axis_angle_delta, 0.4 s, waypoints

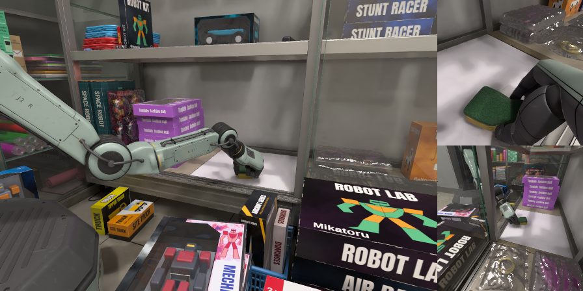R 825 190 231, 10 54 -84, 95 -29 -7, 23, tips 20 26 150, 20 83 151, 8 52 88, -14 49 78. Camera 368 -598 613, 38 88 -29, 92 -40 0

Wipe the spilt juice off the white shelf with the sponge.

position: 4.5 -4.6 -0.1; rotation: -0.21 -0.14 -0.97 0.1; gripper: 0.8; thumb: -0.1 0.8 -0.1; index: 0.1 -0.6 -0.1; middle: 0.0 0.0 -0.1; ring: 0.0 0.0 -0.1
